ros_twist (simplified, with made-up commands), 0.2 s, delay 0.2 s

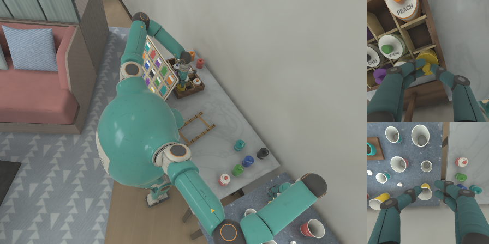R 334 -542 1108, -1 0 -100, 0 100 0, 25, tips 0 -21 145, 12 20 147, -12 20 147. L 382 319 876, 1 3 -100, -40 -92 -3, 8, tips 0 12 145, 12 -12 146, -12 -13 146. Base. Camera -148 -491 1970, 31 43 -85, 88 -47 9

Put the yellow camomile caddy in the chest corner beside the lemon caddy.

right_twist: {linear: {x: 0.000, y: 0.000, z: 0.000}, angular: {x: 0.00, y: 0.00, z: 0.00}}
right_gripper: {position: 0.025}
right_thumb: {thumb_x: 0.000, thumb_y: 0.000, thumb_z: 0.000}
right_index: {index_x: 0.000, index_y: 0.000, index_z: 0.000}
right_middle: {middle_x: 0.000, middle_y: 0.000, middle_z: 0.000}
left_twist: {linear: {x: -0.004, y: 0.004, z: -0.004}, angular: {x: 0.00, y: 0.00, z: 0.00}}
left_gripper: {position: 0.014}
left_thumb: {thumb_x: 0.000, thumb_y: 0.015, thumb_z: 0.001}
left_index: {index_x: 0.000, index_y: -0.018, index_z: 0.000}
left_middle: {middle_x: 0.000, middle_y: -0.013, middle_z: 0.000}
cmd_vel: {linear: {x: 0.000, y: 0.000}, angular: {z: 0.00}}
